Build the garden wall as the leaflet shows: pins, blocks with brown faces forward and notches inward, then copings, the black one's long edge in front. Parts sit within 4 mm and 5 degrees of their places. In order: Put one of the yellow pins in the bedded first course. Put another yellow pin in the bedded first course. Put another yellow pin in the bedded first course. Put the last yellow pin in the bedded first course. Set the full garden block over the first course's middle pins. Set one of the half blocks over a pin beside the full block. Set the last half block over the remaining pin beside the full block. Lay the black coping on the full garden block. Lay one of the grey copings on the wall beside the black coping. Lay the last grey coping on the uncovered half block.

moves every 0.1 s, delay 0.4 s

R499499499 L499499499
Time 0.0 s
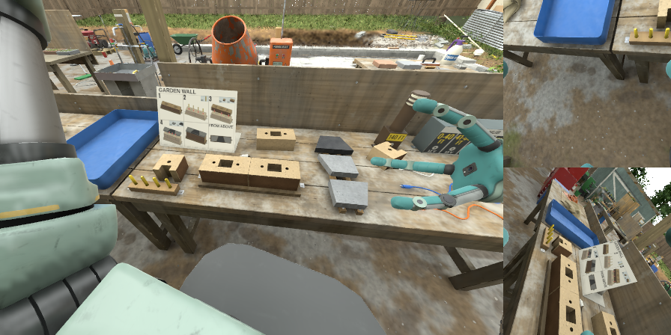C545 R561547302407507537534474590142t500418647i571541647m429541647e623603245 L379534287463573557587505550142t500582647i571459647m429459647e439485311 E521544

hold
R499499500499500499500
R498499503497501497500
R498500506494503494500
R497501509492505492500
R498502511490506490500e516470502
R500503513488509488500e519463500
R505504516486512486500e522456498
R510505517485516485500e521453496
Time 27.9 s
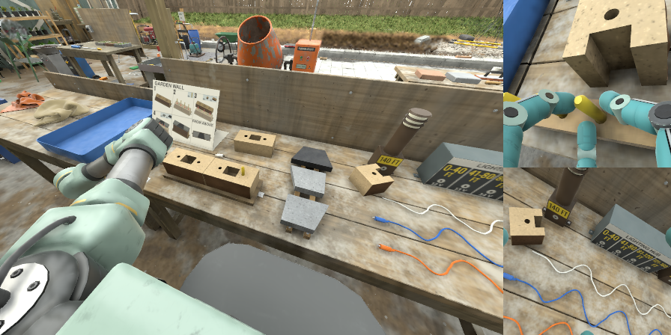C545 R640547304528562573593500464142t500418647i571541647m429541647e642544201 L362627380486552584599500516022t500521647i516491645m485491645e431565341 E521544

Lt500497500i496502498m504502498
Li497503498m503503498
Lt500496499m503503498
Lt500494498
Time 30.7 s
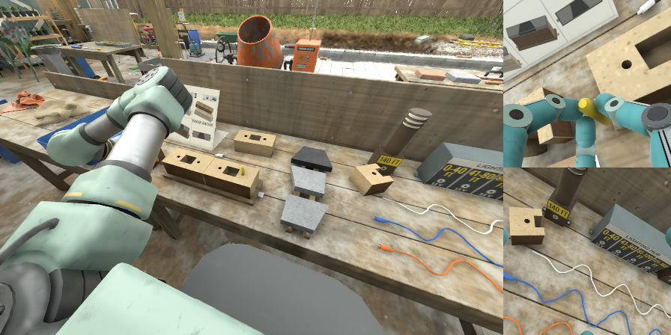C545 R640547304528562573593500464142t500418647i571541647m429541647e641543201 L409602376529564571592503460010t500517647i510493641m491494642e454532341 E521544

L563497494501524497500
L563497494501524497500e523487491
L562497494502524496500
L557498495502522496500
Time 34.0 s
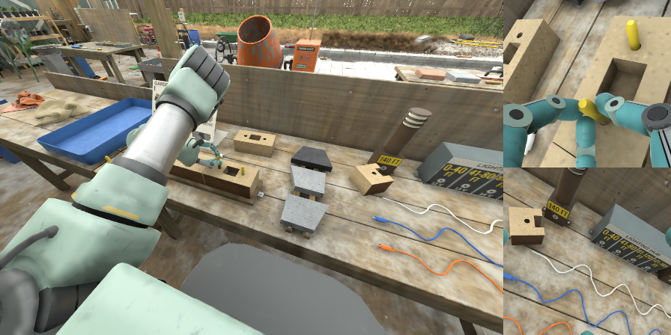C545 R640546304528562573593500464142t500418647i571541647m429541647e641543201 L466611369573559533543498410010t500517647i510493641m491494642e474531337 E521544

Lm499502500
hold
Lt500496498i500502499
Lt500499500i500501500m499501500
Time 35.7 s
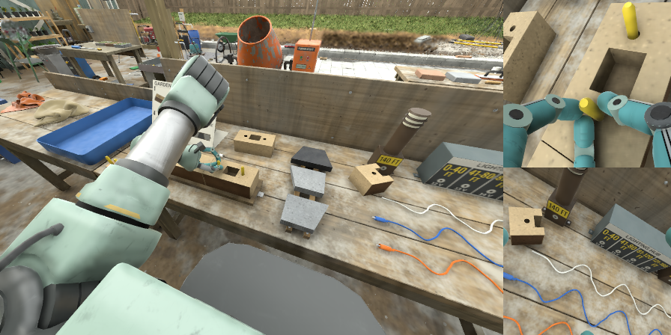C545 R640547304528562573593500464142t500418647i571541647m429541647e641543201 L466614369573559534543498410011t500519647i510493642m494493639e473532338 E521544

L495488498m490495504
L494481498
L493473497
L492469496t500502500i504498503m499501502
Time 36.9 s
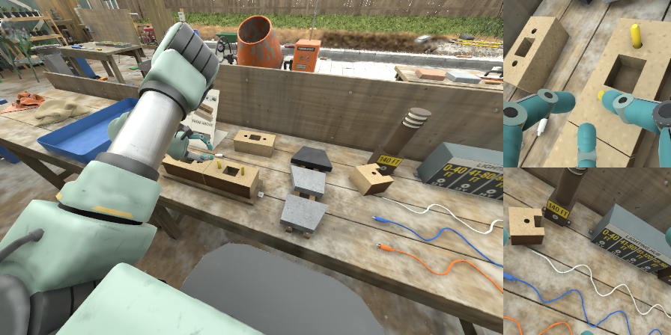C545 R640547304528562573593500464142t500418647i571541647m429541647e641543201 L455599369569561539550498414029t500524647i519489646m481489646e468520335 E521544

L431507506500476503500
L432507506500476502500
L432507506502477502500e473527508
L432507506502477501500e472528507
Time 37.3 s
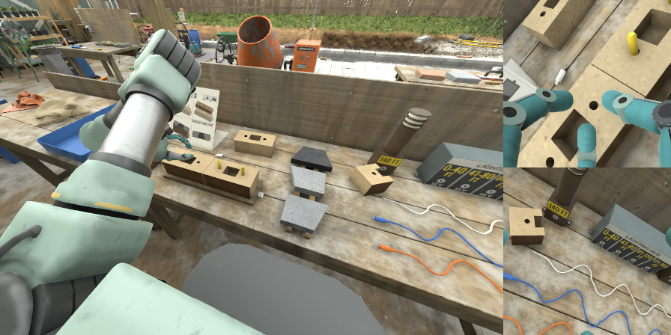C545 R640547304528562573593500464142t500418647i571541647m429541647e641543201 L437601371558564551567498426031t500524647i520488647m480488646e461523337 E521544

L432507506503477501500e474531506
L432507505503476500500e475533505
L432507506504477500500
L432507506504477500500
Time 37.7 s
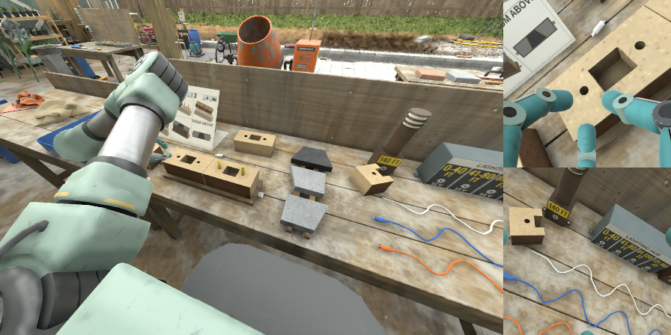C545 R640547304528562573593500464142t500418647i571541647m429541647e641543201 L410604374538564566586500450031t500524647i520488647m480488647e448533341 E521544

L432507506505477500500
L433508506506477500500
L434508506507477499500
L436509506507478499500
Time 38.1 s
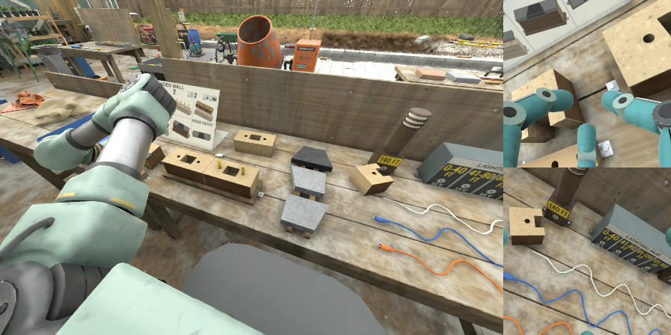C545 R640546304528562573593500464142t500418647i571541647m429541647e642543201 L387606377519562576597501474031t500524647i520488647m480488647e439543342 E521544

L444512507507481499500
L454516507506484499500
L469521507504489500500
L481525506
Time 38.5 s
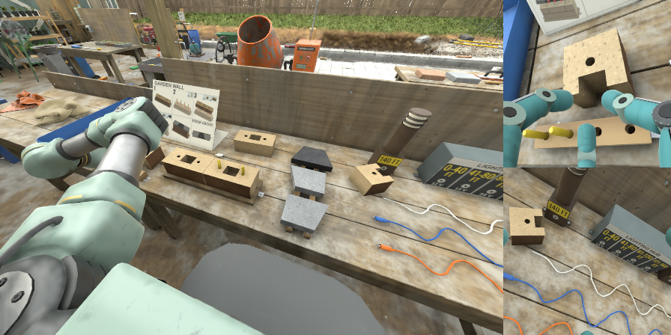C545 R640546304528562573593500464142t500418647i571541647m429541647e642543201 L364609379499556583600501500031t500524647i520488647m480488647e430555341 E521544

L492528506
L497528506
L499525505
L499520504
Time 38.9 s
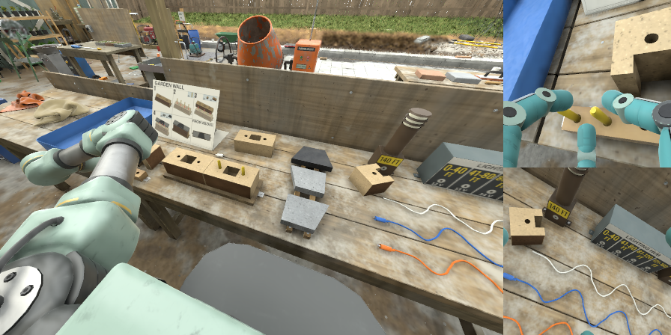C545 R640546304528562573593500464142t500418647i571541647m429541647e642543201 L351615382488552584599500514031t500524647i520488647m480488647e424559340 E521544

L499513502
L500508501
L500503500
hold
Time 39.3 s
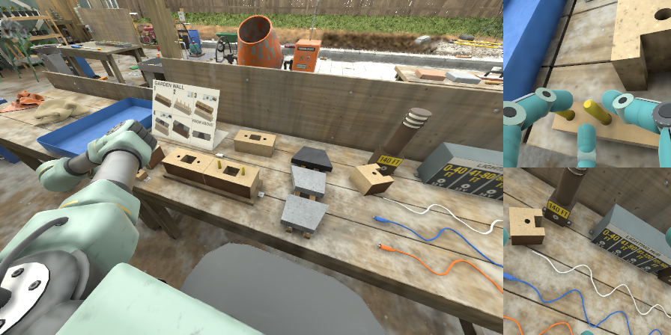C545 R640546304528562573593500464142t500418647i571541647m429541647e642543201 L350625384487552585599500515031t500524647i520488647m480488647e421566338 E521544

hold
hold
hold
hold
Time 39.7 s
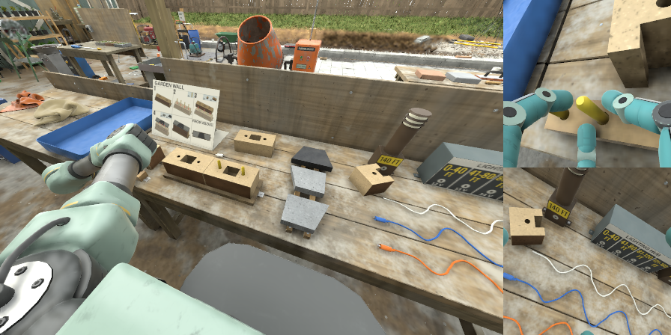C545 R640546304528562573593500464142t500418647i571541647m429541647e642543201 L350627385487552584599500515031t500524647i520488647m480488647e421568338 E521544

L501498499
hold
hold
L501498499
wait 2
Lt500498501i498501501m502501501
Li496502499m504503499
hold
Lt500497500i496502498m504503498
Lt500497500i496502498m504502498
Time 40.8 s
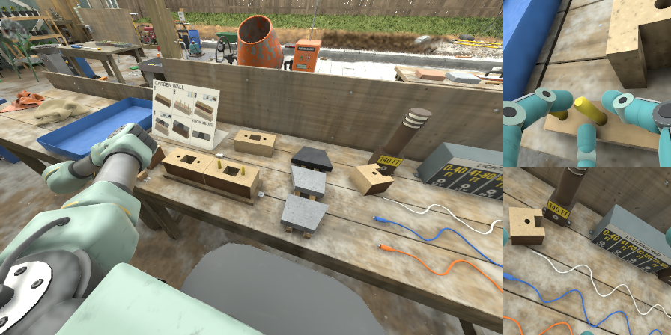C545 R640546304528562573593500464142t500418647i571541647m429541647e642543201 L350627385487552584599500515031t500524647i520488647m480488647e421567338 E521544

Lt500497500i496502498m504502498
Lt500496499i496502498m504502498
Lt500496499i496502498m504502498
Li496502498m504502498
Lt500497499i497503498m504503498
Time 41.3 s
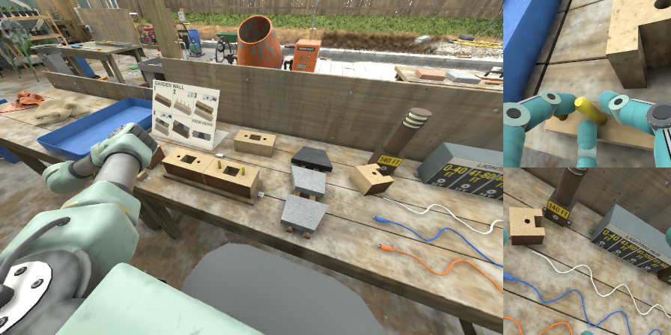C545 R640546304528562573593500464142t500418647i571541647m429541647e642543201 L350627385487552584599500515019t500519647i515491645m486492645e421567338 E521544

Lt500496499i497503498
hold
Lm501503499
Lt500495498i499502499
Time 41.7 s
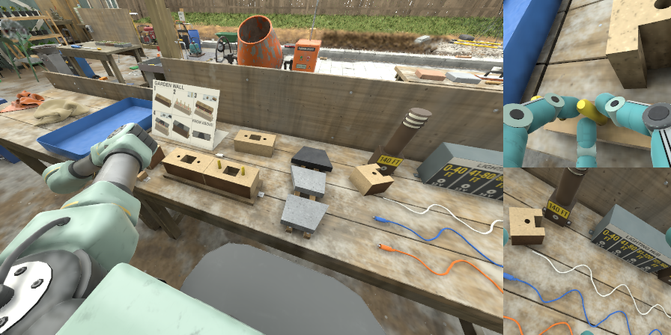C545 R640546304528562573593500464142t500418647i571541647m429541647e642543201 L350627385487552584599500515013t500517647i511493643m489493643e421567338 E521544

L500497499m500503499
L500494499
L500487499
L500480499
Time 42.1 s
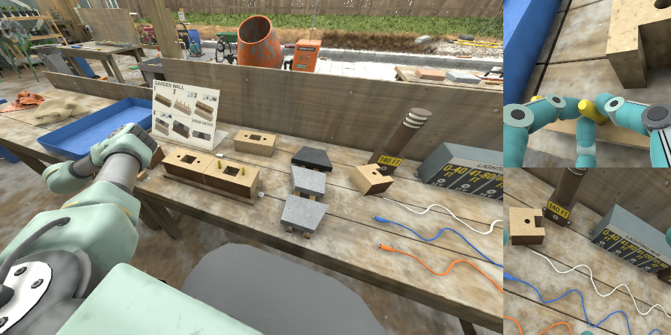C545 R640546304528562573593500464142t500418647i571541647m429541647e642543201 L350627385487552584599500515011t500517647i510493643m490493643e421567338 E521544

L500472499
L500468499
L502465499
L506466498500501500500
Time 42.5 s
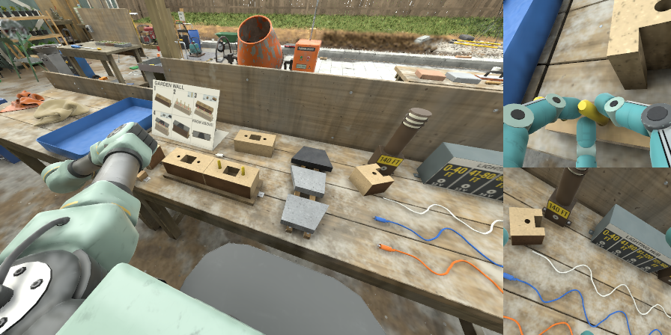C545 R640546304528562573593500464142t500418647i571541647m429541647e642543201 L350625385487552584599500515011t500516647i510493643m490493643e422565338 E521544

L518470497499504500500
L531474496498508500500
L547480496498512500500
L559485495497514500500
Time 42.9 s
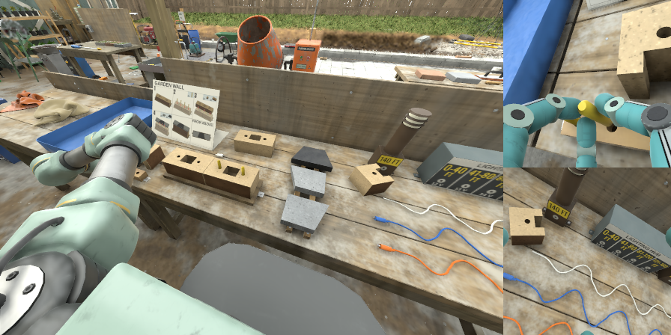C545 R640546304528562573593500464142t500418647i571541647m429541647e642543201 L350616385487552584599500515011t500516647i510493643m490493643e423560339 E521544

L566488495497516500500
L569489494497517500500
L568489494497517500500
L568489494498518500500
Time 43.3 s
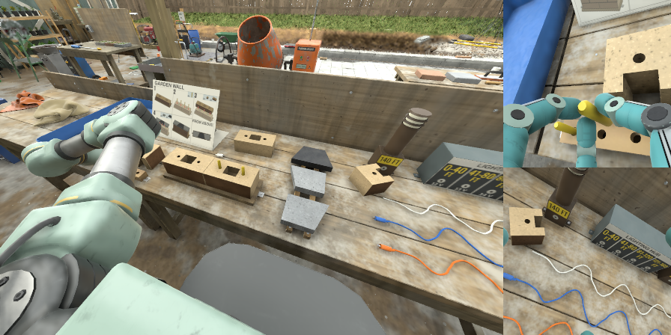C545 R640546304528562573593500464142t500418647i571541647m429541647e642543201 L359608384493554584600501508011t500516647i510493643m490493643e429553341 E521544

L569490494498518500500
L569491494498518500500
L569492494498518500500
L569493494499518499500
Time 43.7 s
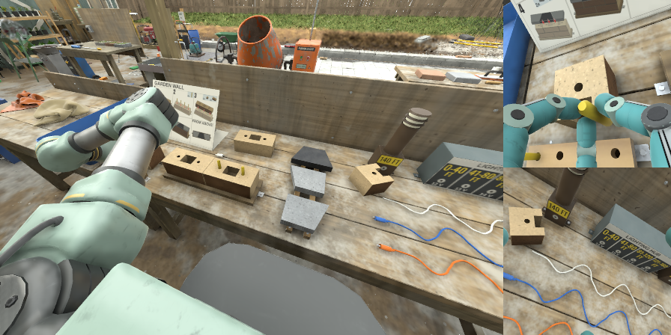C545 R640546304528562573593500464142t500418647i571541647m429541647e642543201 L382604382508556582599501490011t500516647i510493643m490493643e442546343 E521544

L569495494499518499500
L568496494500517499500
L564496495500517499500
L558497495500515499500e533488490
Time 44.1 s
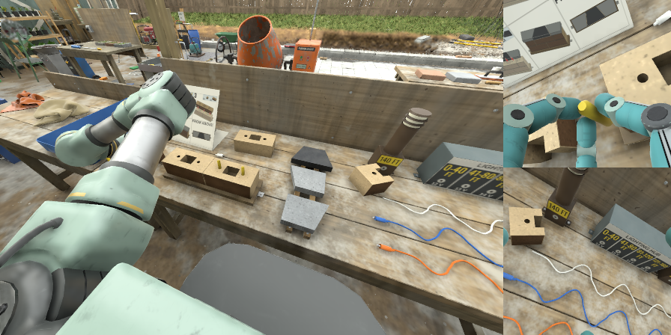C545 R640546304528562573593500464142t500418647i571541647m429541647e641543201 L408601380525559577595501468011t500516647i510493643m490493643e458536341 E521544

L546497496500512499500
L531498497500508499500
L516498498500505499500
hold
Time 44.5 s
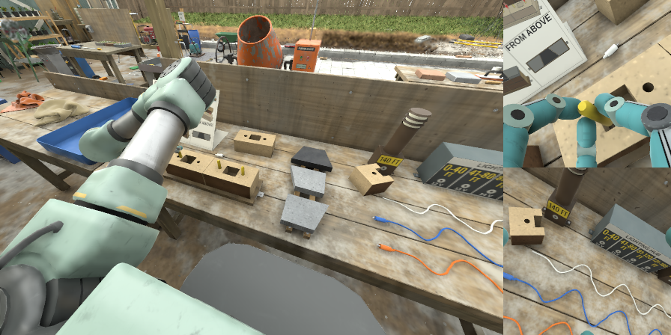C545 R640546304528562573593500464142t500418647i571541647m429541647e641543201 L432600378541558570586501450011t500516647i510493643m490493643e470531338 E521544

hold
hold
hold
hold
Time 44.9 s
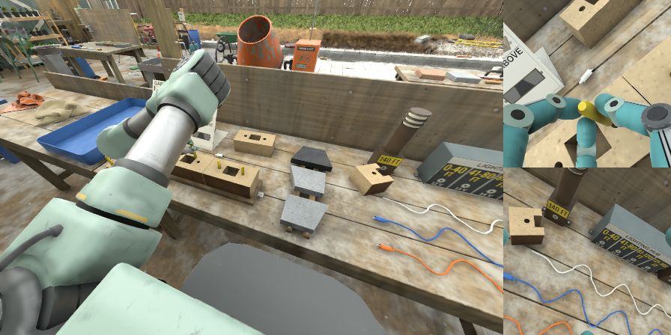C545 R640546304528562573593500464142t500418647i571541647m429541647e641543201 L443599377547558566581500442011t500516647i510493643m490493643e474529337 E521544

hold
L498500499
hold
hold
L498499500
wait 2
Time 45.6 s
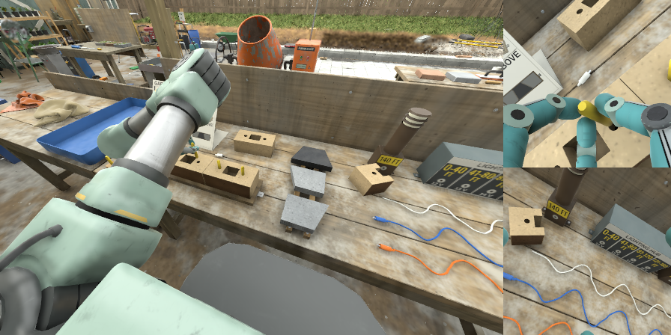C545 R640546304528562573593500464142t500418647i571541647m429541647e641543201 L443599377548558566581500441011t500516647i510493643m490493643e474529337 E521544

hold
L499503499500500501500
L500507498
L500512498500500502500
L501514498
L500515499
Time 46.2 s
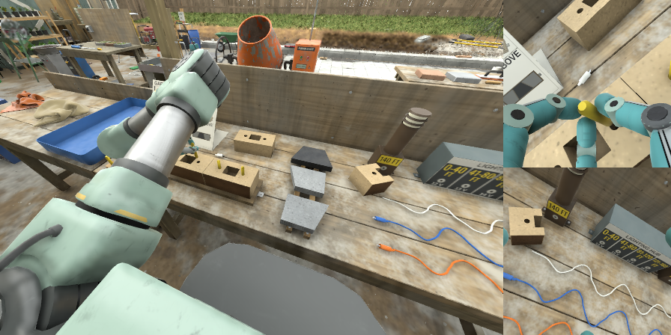C545 R640546304528562573593500464142t500418647i571541647m429541647e641543201 L443599378548558566581500441011t500516647i510493643m490493643e474529337 E521544

L499516499
L499519499
L498523499
L499522499
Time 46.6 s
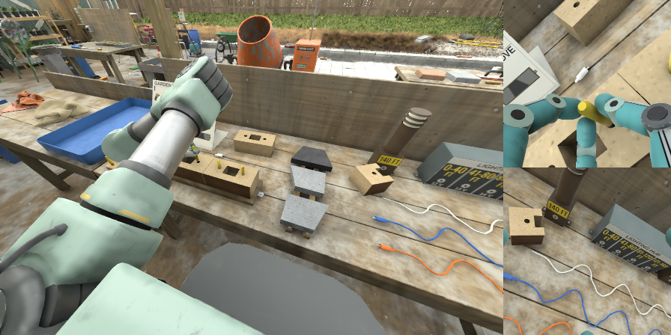C545 R640546304528562573593500464142t500418647i571541647m429541647e641543201 L443604377547559566581501441011t500516647i510493643m490493643e475533338 E521544

L498517499
L499509499
hold
L499502499t500498499i500501500m499502500
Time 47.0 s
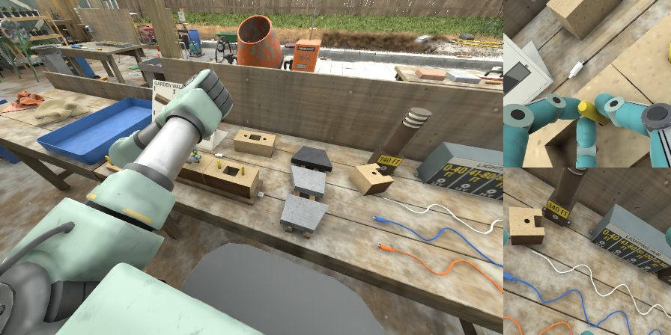C545 R640546304528562573593500464142t500418647i571541647m429541647e641543201 L443611377547559566581501441011t500516647i510493643m490493643e475540339 E521544

Lt500497499
Lt500496498
Lt500497498m498502500
Lt500499500i499500500m499500500
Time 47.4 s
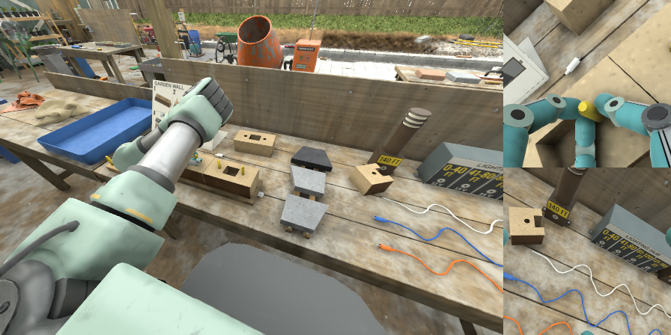C545 R640546304528562574593500464142t500418647i571541647m429541647e641543201 L443614378547559566581502442010t500517647i510493643m492493642e474542340 E521544

Lt500501500i501500500
L499500499500501500500t500502500i502499500m497499500
Lt500502500
L499500500t500502500i502499500
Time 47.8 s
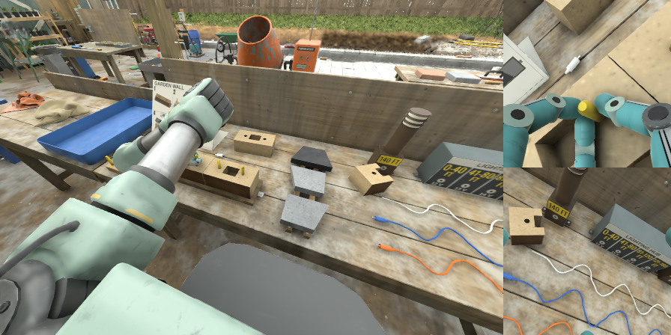C545 R640546304528562573593500464142t500418647i571541647m429541647e641543201 L443614378546559566581502442010t500517647i511493643m493493641e474542340 E521544

Li499500500m496498502
Lm495498503
Li498501500m494498503
Lm494498503
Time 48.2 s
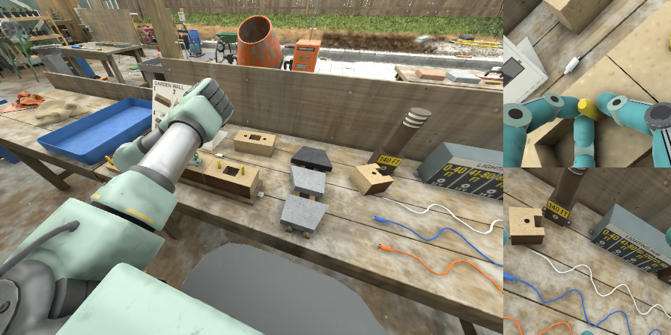C545 R640546304528562573593500464142t500418647i571541647m429541647e641543201 L443614377547559566581502441013t500519647i512492643m494493640e474542339 E521544

Lm493498503
Lm493497503
L499500499t500504500i503499500m489495503
L498498499i506497502m483493506
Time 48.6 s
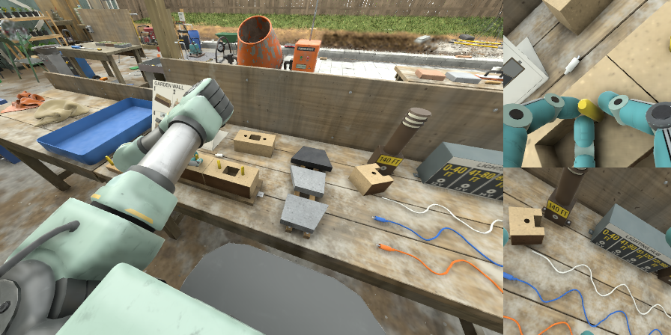C545 R640546304528562573593500464142t500418647i571541647m429541647e641543201 L443614378547559566581502441013t500520647i511493643m493493641e474542340 E521544

L497494498i507496503m479492507
L496488496t500501499i506497503m477491507
L494482494i504498502m477492506
L494475493i503499501m480494504e497475496
L493470493e496471495
L489470494500498500500m507503499e494473495
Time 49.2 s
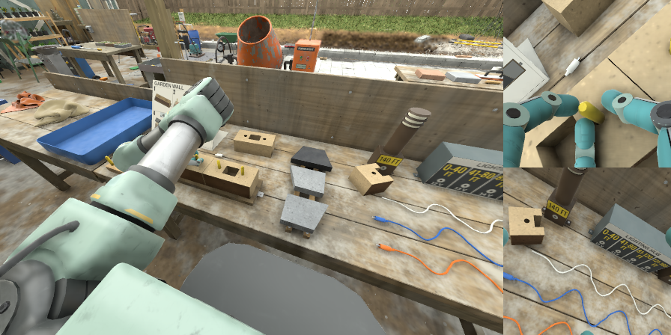C545 R640547304528562573593500464142t500418647i571541647m429541647e641543201 L443612378547559566581502441025t500524647i516490645m485489644e474540339 E521544

L482474495500497500500m514505497e490479497
L468483498499494500500m514505497
L455491501499491500500
L443500503500487500500
